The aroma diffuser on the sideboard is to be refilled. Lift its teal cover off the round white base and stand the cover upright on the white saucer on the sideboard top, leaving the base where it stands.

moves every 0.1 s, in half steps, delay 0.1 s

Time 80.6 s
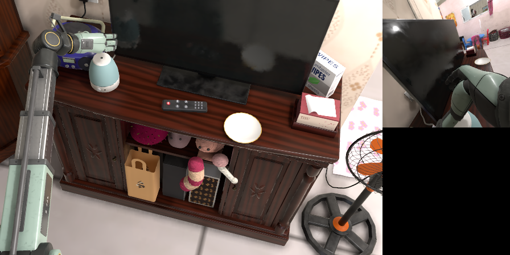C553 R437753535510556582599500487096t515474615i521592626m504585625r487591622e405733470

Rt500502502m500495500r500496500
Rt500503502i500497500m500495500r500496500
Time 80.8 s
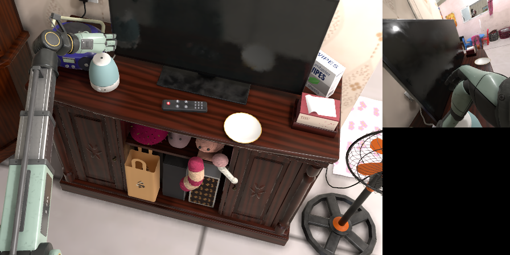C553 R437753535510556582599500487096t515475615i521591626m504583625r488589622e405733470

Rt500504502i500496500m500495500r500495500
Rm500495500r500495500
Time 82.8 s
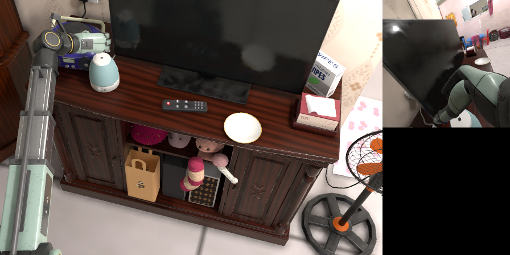C553 R437753535510556582599500487040t515500625i521558626m504551626r488554622e405733470

R503500499t500517500i500502501m499510501r499509501
R501516492t500513500i500524500m500529501r500528501
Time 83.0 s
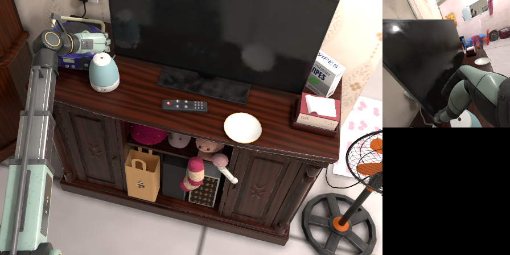C553 R437753535510556582599500487036t515501625i521554626m504551626r488552621e405733470

R499536485t500506500i500524500m500533501r500525500
R496560475t500495500i500524499m500521499r501522499
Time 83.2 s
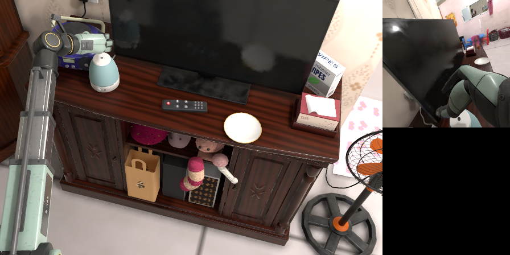C553 R437755534510556582599500487041t515513625i521568627m504569627r487570623e405734470

R494576468t500490499i500517499m500515498r501514500
R494590462t500489499i500515499m500512498r500516500
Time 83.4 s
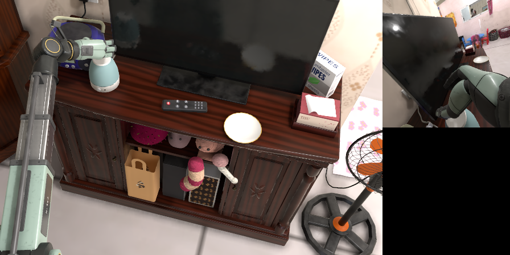C553 R436760532510556582599500487058t515509625i521582626m504583626r488581622e405738468

R494596458t500489499i500513499m500513499r500514499
R495592460t500489500i500512500m500512500r500513499
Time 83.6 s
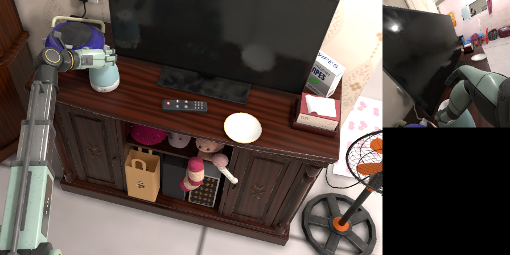C553 R436766530511556582599500487070t515504624i521589626m504589625r488588623e404744465

R495582465t500489499m500511500r500512499
R497566472t500489498i500510498m500511499r500511499
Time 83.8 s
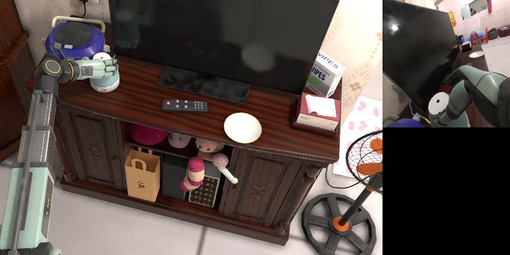C553 R435776525511555583599500487090t515495624i521600625m504599625r488599622e404752461

R497552478t500489496i500510496m500511497r500511497
R498532487t500488494i500512494m500511495r500510495
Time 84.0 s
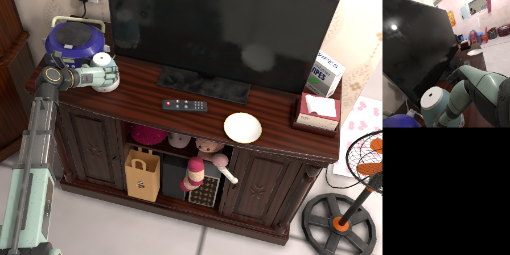C553 R434782523510555583599500488096t515488623i521605624m504606625r488607621e403757458

R500516494t500489494i500511493m500511494r500510494
Rt499491495i500510494m500509495r500509494
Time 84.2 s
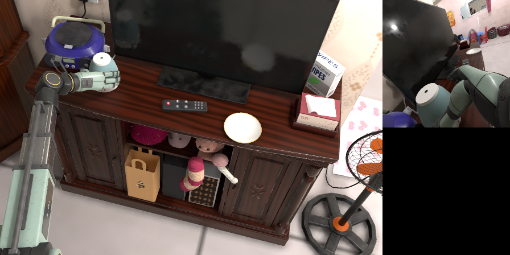C553 R434785522510555583599500487096t515481619i521612621m504613621r488613618e403760457

Ri500506496m500506496
R503498499500498500500t500497498
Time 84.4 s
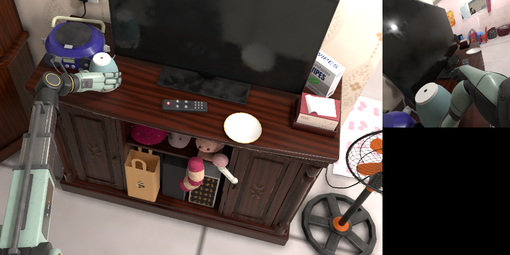C553 R434785522510556582599500487096t515475616i521618617m504619618r487619614e403760456

Rt501499499
hold
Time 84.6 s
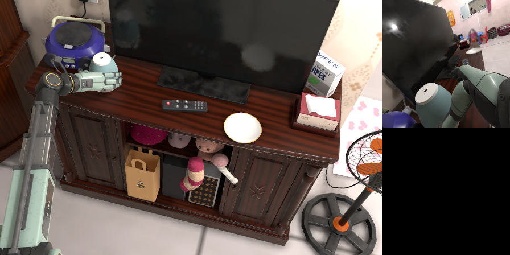C553 R434785522510556583599500488096t515474615i521619616m504620617r487620613e403760456

R501500503
R504510518
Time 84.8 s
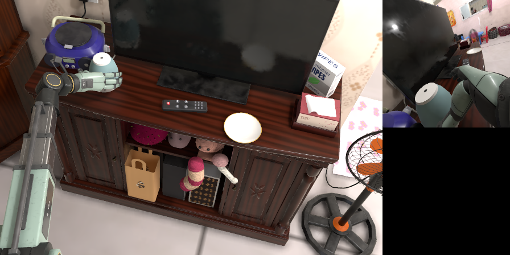C553 R434785522510556583599500488096t515474615i521619616m504620616r487620613e403760456

R506524538
R509534554
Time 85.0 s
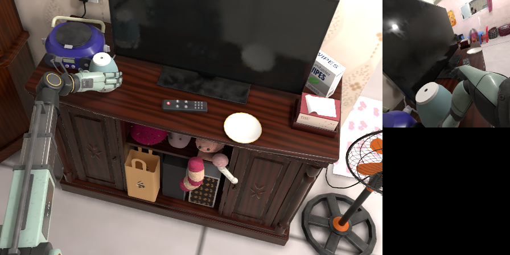C553 R434786523510555583599500488096t515474615i521619616m504621616r487620613e403761457

R509538558t500501501i500499501m500499501r500499501
R509532548t500505503i500495504m500495504r500496503
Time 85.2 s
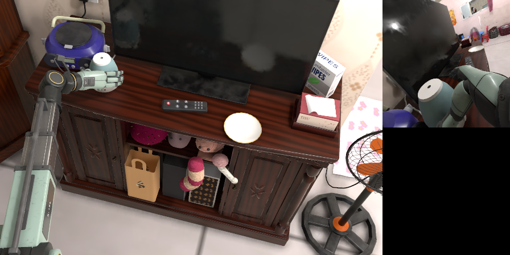C553 R435789527510556583599500488096t515474615i521619616m504621616r487620613e404763461

R507524536
R504514520i500493504m500494504r500495503
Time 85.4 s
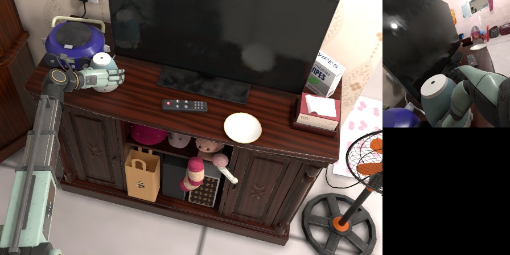C553 R435792532510556583599500488096t515475616i521618617m504619618r488619614e404766466

Rt500502501i500492504m500494503r500495503
Rt500499500i500493504m500494503r500496503
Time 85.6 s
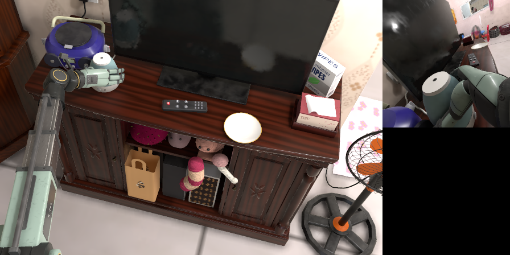C553 R436794534510556583599500488096t515478618i521613620m504614621r488615616e404767468

Rt500496498i500495503m500495503r500496503
Rt500496497i500495502m500495502r500496503
